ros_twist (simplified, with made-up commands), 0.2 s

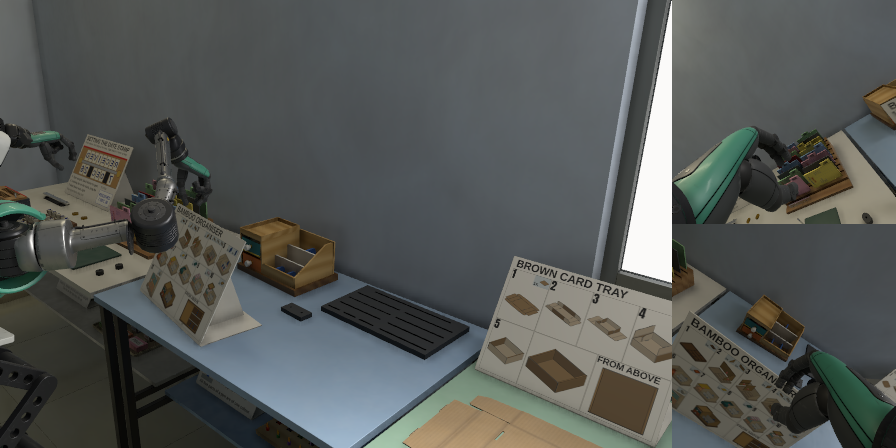R 574 -202 1102, -12 4 -99, 96 -26 -12, 20, tips 15 29 124, 24 64 125, 6 64 125, -10 40 66, -22 39 59. L 498 271 1156, 49 0 -87, -87 0 -49, 30, tips 15 -24 125, 23 -70 125, 7 -70 126, -10 -41 66, -21 -39 60. Base. Camera -519 -1444 1605, 78 54 -33, 57 -82 1

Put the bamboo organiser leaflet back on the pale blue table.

right_twist: {linear: {x: 0.004, y: 0.002, z: -0.001}, angular: {x: 0.00, y: 0.00, z: 0.00}}
right_gripper: {position: 0.021}
right_thumb: {thumb_x: 0.000, thumb_y: 0.000, thumb_z: 0.000}
right_index: {index_x: 0.000, index_y: 0.000, index_z: 0.000}
right_middle: {middle_x: 0.000, middle_y: 0.000, middle_z: 0.000}
right_ring: {ring_x: 0.000, ring_y: 0.000, ring_z: 0.000}
right_little: {little_x: 0.000, little_y: 0.000, little_z: 0.000}
left_twist: {linear: {x: 0.000, y: 0.000, z: 0.000}, angular: {x: 0.00, y: 0.00, z: 0.00}}
left_gripper: {position: 0.030}
left_thumb: {thumb_x: 0.000, thumb_y: 0.000, thumb_z: 0.000}
left_index: {index_x: 0.000, index_y: 0.000, index_z: 0.000}
left_middle: {middle_x: 0.000, middle_y: 0.000, middle_z: 0.000}
left_ring: {ring_x: 0.000, ring_y: 0.000, ring_z: 0.000}
left_little: {little_x: 0.000, little_y: 0.000, little_z: 0.000}
cmd_vel: {linear: {x: 0.000, y: 0.000}, angular: {z: 0.00}}
